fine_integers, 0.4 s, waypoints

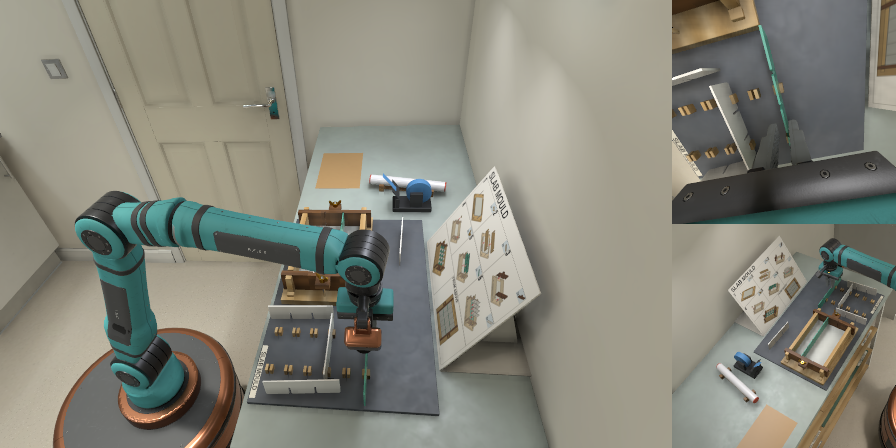R 710 -323 89, 0 0 -100, 96 -29 0, 15. Camera 593 -861 845, 10 77 -63, 98 -19 -7
71019,-32346,8900,-25188,-18715,28,1493

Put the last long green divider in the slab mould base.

71079,-32313,5083,-25209,-18730,-11,1493
